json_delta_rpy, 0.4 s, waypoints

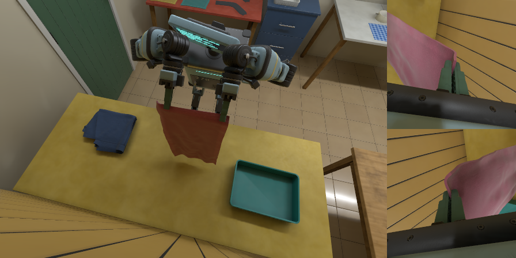R 604 -102 579, 71 1 -70, -70 -1 -71, 3. L 603 102 575, 71 1 -71, 71 2 71, 3. Base. Camera 962 65 1126, -46 -9 -88, -23 97 3

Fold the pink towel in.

{"right": {"position": {"x": 50.1, "y": 0.5, "z": -30.2}, "rotation": {"roll": -0.3, "pitch": 0.3, "yaw": -0.6}, "grip": 0.00}, "left": {"position": {"x": 51.5, "y": 0.1, "z": -29.8}, "rotation": {"roll": 0.1, "pitch": 0.1, "yaw": -0.5}, "grip": 0.00}, "base": {"forward": -0.1, "left": 0.2, "turn_left": 0.0}}
